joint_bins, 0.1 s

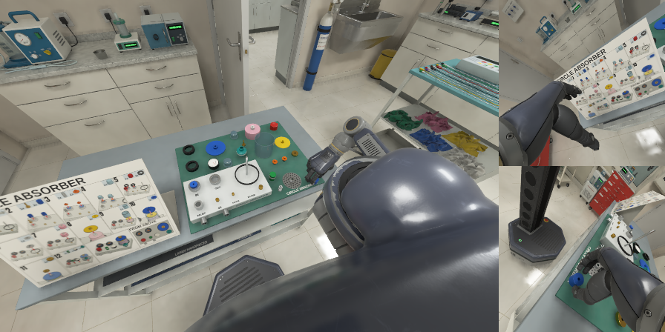R joints 102 62 -86 76 95 -102 -112, 272 -463 39, 0 0 -100, 0 100 0, 33, tips 15 24 124, 24 72 125, 6 72 125, -10 40 65, -22 39 59. L joints -91 -67 146 124 82 -114 16, 319 369 309, 0 0 -100, -100 0 0, 96, tips 15 12 123, 21 -106 124, 4 -106 125, -13 -107 122, -28 -104 102. Torso joints 558. Base. Head -30 54. Camera 95 -37 630, 51 -30 -81, -50 -86 0

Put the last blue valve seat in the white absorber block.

128 128 128 128 128 128 128 71 128 129 128 128 128 128 128 128 128 128 128 128 128 128 128 128 128 128 128 128 128 128 255 128 128 128 128 128 128 128 128 128 128 128 128 128 128 128 128 128 128 128 128 128
